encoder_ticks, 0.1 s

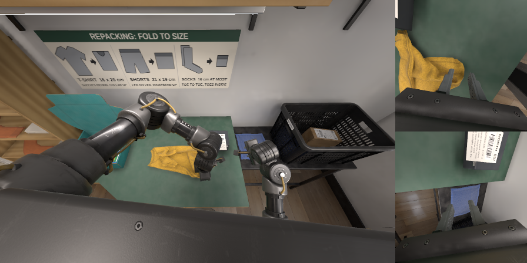R joints 0 0 -1 123 -31 -95 -80, 466 -225 140, 47 -4 -88, 83 36 43, 35. L joints 73 -6 -117 100 -71 -25 119, 351 1 74, 8 2 -100, -98 -20 -8, 34. Torso joints 883. Base. Head 6 54. Camera 122 7 769, 58 6 -81, 10 -99 0
2047,2045,2042,3443,1700,963,1138,35,2877,1980,721,3191,1239,1758,3401,34,883,0,0,2048,2114,2668

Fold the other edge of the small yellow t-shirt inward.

2047,2044,2043,3443,1700,962,1137,35,2904,1986,752,3184,1238,1815,3380,34,883,0,0,2048,2115,2667
